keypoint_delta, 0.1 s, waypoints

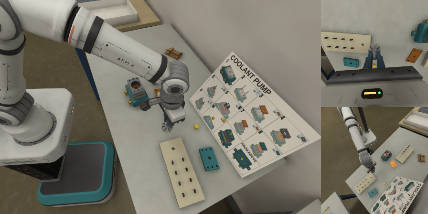R 58 538 302, 1 100 0, -44 1 90, 11. Base. Camera 693, 5 83 56, 100 -5 0

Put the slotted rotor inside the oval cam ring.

R463476551495500512506500492 B500500500
